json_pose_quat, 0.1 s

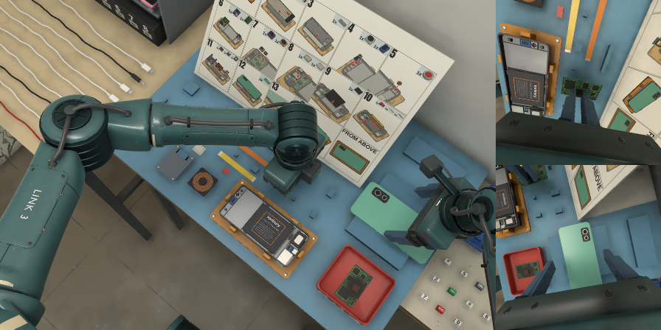R 592 -58 76, 1 34 -94, 100 0 0, 90. L 525 140 50, 2 -8 -100, 100 -1 3, 11. Base. Camera 260 39 861, 27 21 -94, 63 -78 1
{"right": {"position": [0.592, -0.058, 0.076], "rotation": [0.121, -0.696, -0.696, -0.125], "gripper": 0.090}, "left": {"position": [0.525, 0.140, 0.050], "rotation": [0.037, 0.709, 0.704, -0.019], "gripper": 0.011}, "base": [0.000, 0.000, 0.000]}

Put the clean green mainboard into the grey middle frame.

{"right": {"position": [0.592, -0.058, 0.075]}, "left": {"position": [0.484, 0.154, 0.056], "rotation": [0.054, 0.709, 0.703, -0.017], "gripper": 0.008}}
